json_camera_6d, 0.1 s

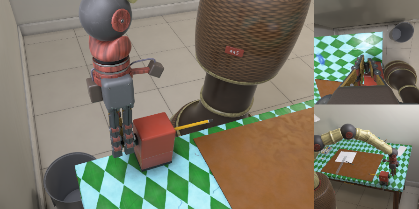R -76 83 638, 2 81 59, -35 -54 76, 14. Camera 622, 4 -71 -70
{"arm": {"position": [-0.076, 0.083, 0.638], "rotation": [-0.937, 0.218, -0.273, -0.349, -0.544, 0.763], "gripper": 0.014}}

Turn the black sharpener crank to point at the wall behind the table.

{"arm": {"position": [-0.071, 0.107, 0.641], "rotation": [-0.936, 0.218, -0.276, -0.351, -0.533, 0.770], "gripper": 0.000}}
